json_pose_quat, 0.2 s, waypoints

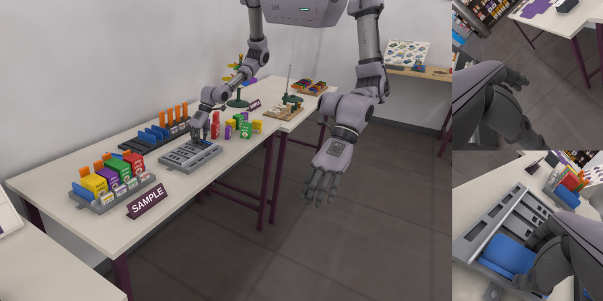R 266 -283 43, -4 -1 -100, 99 15 -4, 28, tips 15 16 124, 22 60 125, 5 60 125, -11 40 66, -27 38 59. L 487 386 220, 0 0 -100, -100 0 0, 96, tips 15 12 123, 26 -105 124, 5 -106 125, -16 -106 122, -40 -102 103. Base. Camera 1128 608 660, -67 -57 -47, -66 75 4
{"right": {"position": [0.266, -0.283, 0.043], "rotation": [0.013, -0.652, -0.758, 0.016], "gripper": 0.028, "thumb": [0.015, 0.016, 0.124], "index": [0.022, 0.060, 0.125], "middle": [0.005, 0.060, 0.125], "ring": [-0.011, 0.040, 0.066], "little": [-0.027, 0.038, 0.059]}, "left": {"position": [0.487, 0.386, 0.220], "rotation": [0.000, 0.707, -0.707, 0.000], "gripper": 0.096, "thumb": [0.015, 0.012, 0.123], "index": [0.026, -0.105, 0.124], "middle": [0.005, -0.106, 0.125], "ring": [-0.016, -0.106, 0.122], "little": [-0.040, -0.102, 0.103]}, "base": [0.000, 0.000, 0.000]}

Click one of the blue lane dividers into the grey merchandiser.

{"right": {"position": [0.265, -0.283, 0.044], "rotation": [0.033, -0.651, -0.757, 0.046], "gripper": 0.027, "thumb": [0.015, 0.016, 0.125], "index": [0.022, 0.059, 0.126], "middle": [0.005, 0.060, 0.126], "ring": [-0.012, 0.040, 0.066]}}
